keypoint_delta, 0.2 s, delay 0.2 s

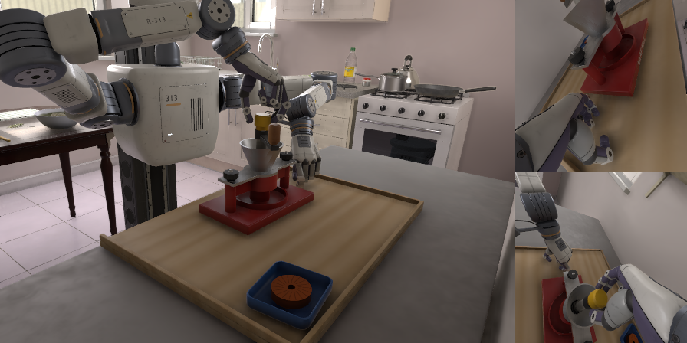R 17 155 777, 1 100 0, 99 0 10, 35, tips 15 19 124, 24 70 125, 6 69 125, -10 40 66, -21 39 59. L 123 372 936, 0 100 -1, -8 1 100, 24, tips 16 -20 106, 16 -74 108, 6 -44 74, -10 -40 66, -22 -39 60. Base. Camera 1210, 1 34 94, 100 -3 0

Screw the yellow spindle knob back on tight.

R501500500519499508480500494t501518496i499491498m500491497r500500497l500500498 L501502500498501506499501497t500500500i500498501m500500500r500500499l500500500 B500500500
